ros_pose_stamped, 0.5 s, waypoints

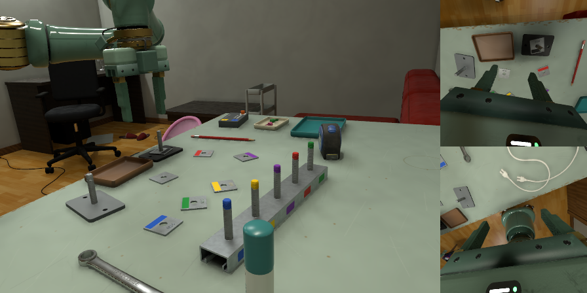R 474 -35 210, 0 0 -100, 0 -100 0, 110. L 465 338 117, 2 0 -100, 12 99 0, 66. Camera 977 -63 241, -60 74 -31, 79 62 -6
right_pose: {position: {x: 0.4737, y: -0.0354, z: 0.2097}, orientation: {x: 1.000, y: 0.000, z: -0.001, w: 0.000}}
right_gripper: {position: 0.1100}
left_pose: {position: {x: 0.4654, y: 0.3381, z: 0.1173}, orientation: {x: 0.060, y: 0.998, z: 0.001, w: 0.009}}
left_gripper: {position: 0.0655}

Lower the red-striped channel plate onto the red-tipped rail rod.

right_pose: {position: {x: 0.4741, y: -0.0352, z: 0.2092}, orientation: {x: 1.000, y: 0.000, z: 0.000, w: 0.000}}
left_pose: {position: {x: 0.4813, y: 0.3781, z: 0.1140}, orientation: {x: 0.493, y: 0.864, z: 0.065, w: 0.076}}
left_gripper: {position: 0.0604}
